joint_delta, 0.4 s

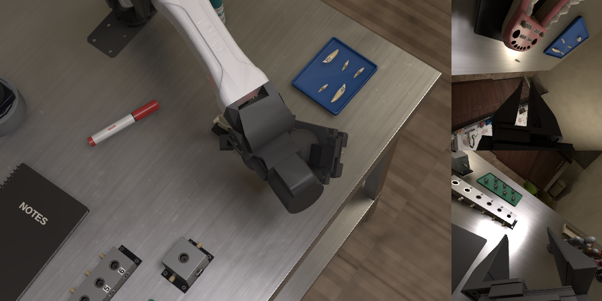R joints -46 -68 164 37 48 106, 275 -311 130, 86 8 -51, 41 -70 58, 75. L joints 19 40 67 66 134 32, 501 257 79, 32 63 -71, -38 77 51, 15. Camera 749 -150 1166, -30 26 -92, 78 62 -8

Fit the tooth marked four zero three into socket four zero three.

L476471556458506758499
